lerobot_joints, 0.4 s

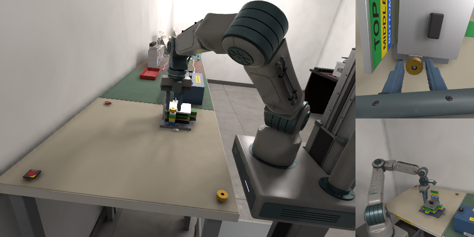R joints -50 53 -94 122 56 75 10, 440 -100 85, 0 0 -100, -98 -20 0, 34. Torso joints 457. Camera 402 645 393, 2 -90 -43, -99 -7 10
{"j1.pos": -50.0, "j2.pos": 52.7, "j3.pos": -94.4, "j4.pos": 121.5, "j5.pos": 55.6, "j6.pos": 74.6, "j7.pos": 10.1, "grip.pos": 31, "t1.pos": 457.4}

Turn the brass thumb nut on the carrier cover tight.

{"j1.pos": -50.0, "j2.pos": 40.5, "j3.pos": -86.5, "j4.pos": 121.3, "j5.pos": 46.2, "j6.pos": 64.8, "j7.pos": -35.0, "grip.pos": 31, "t1.pos": 457.4}
